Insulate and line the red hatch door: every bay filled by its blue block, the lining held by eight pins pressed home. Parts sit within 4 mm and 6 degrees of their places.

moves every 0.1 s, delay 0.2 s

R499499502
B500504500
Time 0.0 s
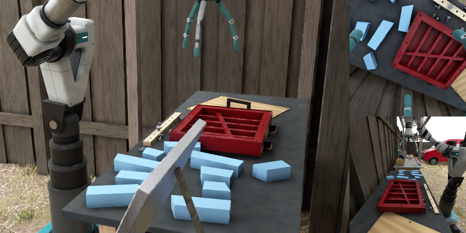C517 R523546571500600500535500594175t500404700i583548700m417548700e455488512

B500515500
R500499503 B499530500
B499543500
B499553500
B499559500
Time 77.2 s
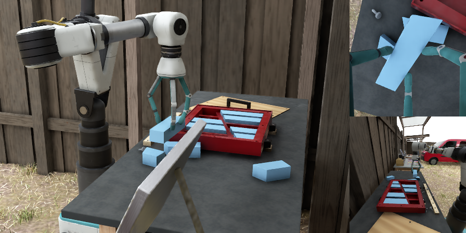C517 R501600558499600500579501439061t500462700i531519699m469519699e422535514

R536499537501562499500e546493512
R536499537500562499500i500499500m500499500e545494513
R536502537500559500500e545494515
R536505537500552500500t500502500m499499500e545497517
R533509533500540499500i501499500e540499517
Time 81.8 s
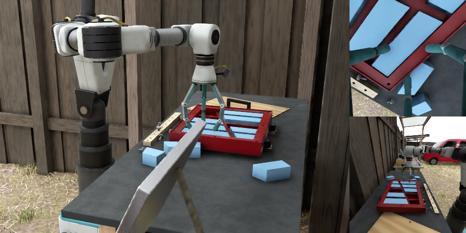C517 R522610578499600497515497401075t500456700i538522699m463522699e451534523

R490496491499439503500e489502495
R489498491498439503500e487502494
R489498491498439503500e488502495
R489498491498439503500e489502496
R489499491498440504500e488503495
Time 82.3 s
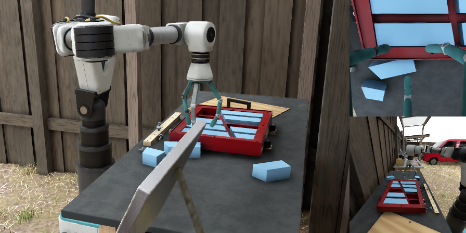C517 R518608574499600495578497438075t500456700i538522699m463522699e447534521

R490500490499440505500e488503495
R490500491499439505500e489503496
R489500491499439505500e487504495
R489501491498439505500e487504495
R490501491498440505500e488502496
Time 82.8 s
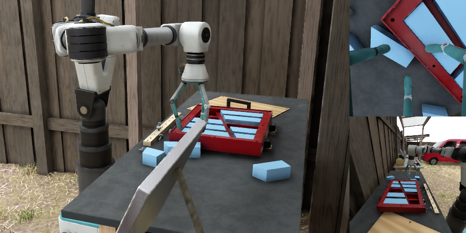C517 R514609570499600493599502517075t500456700i538522699m463522699e442534519

R490501491498440506500
R489501491498440506500
R488502491498439507500
R488504490499442507500
R488506490499456505500
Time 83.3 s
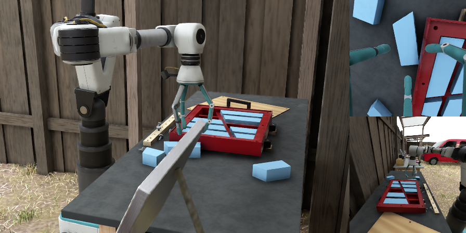C517 R510609566499599490553509584075t500456700i538522699m463522699e438536517

R490508491499472503500
R492506494499486501500
hold
hold
hold
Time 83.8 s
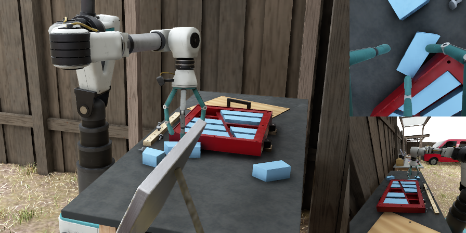C517 R506612561499599488507512599075t500456700i538522699m463522699e433538516

hold
R500504501e499499500
R500509501
R501512501
R500512501
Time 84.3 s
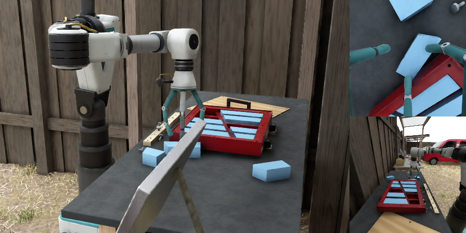C517 R506614561499599488506512599075t500456700i538522699m463522699e433537516

R500511502
R499510501
R500507500
R499504499
R499502495
